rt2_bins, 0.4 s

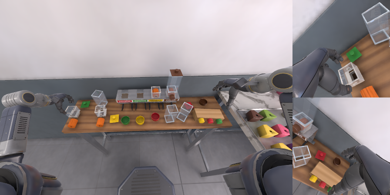R 420 -387 1045, 0 0 -100, 100 0 0, 96, tips 15 -12 123, 21 106 124, 4 106 125, -13 107 122, -28 104 102. L 503 472 900, 0 0 -100, -100 2 0, 69, tips 15 -4 125, 24 -89 125, 6 -89 125, -10 -40 66, -21 -39 60. Base. Camera 110 -3 1419, 65 -3 -76, -4 -100 0

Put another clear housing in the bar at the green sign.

0 128 128 128 128 128 128 0 128 128 128 128 128 128 128 128 128 128 128 128 128 128 128 127 128 108 128 128 128 70 128 128 128 128 128 128 128 128 128 128 128 128 128 128 128 128 128 128
